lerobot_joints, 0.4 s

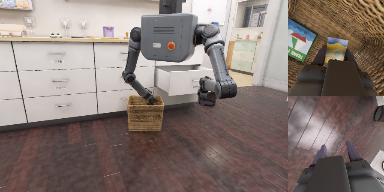R joints -37 26 -17 130 4 -60 -70, 299 -208 360, 48 7 -87, 86 12 49, 66. L joints 0 22 -34 61 -10 -49 98, 336 300 80, 12 17 -98, 81 -59 0, 59. Torso joints 13. Base. Camera -1117 -451 836, 83 46 -31, 49 -87 2
{"right_j1.pos": -37.0, "right_j2.pos": 25.9, "right_j3.pos": -16.7, "right_j4.pos": 130.1, "right_j5.pos": 3.7, "right_j6.pos": -59.6, "right_j7.pos": -70.1, "right_grip.pos": 70, "left_j1.pos": 0.4, "left_j2.pos": 22.2, "left_j3.pos": -34.4, "left_j4.pos": 61.5, "left_j5.pos": -10.0, "left_j6.pos": -48.5, "left_j7.pos": 97.6, "left_grip.pos": 63, "t1.pos": 12.9, "forward.pos": 0.0, "left.pos": 0.0, "turn_left.pos": 0.0}

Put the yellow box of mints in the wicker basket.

{"right_j1.pos": -37.0, "right_j2.pos": 25.8, "right_j3.pos": -16.6, "right_j4.pos": 130.1, "right_j5.pos": 3.5, "right_j6.pos": -59.6, "right_j7.pos": -70.0, "right_grip.pos": 70, "left_j1.pos": 6.5, "left_j2.pos": 16.1, "left_j3.pos": -36.9, "left_j4.pos": 43.2, "left_j5.pos": -6.3, "left_j6.pos": -38.5, "left_j7.pos": 94.3, "left_grip.pos": 53, "t1.pos": 13.0, "forward.pos": 0.1, "left.pos": -0.2, "turn_left.pos": 0.0}
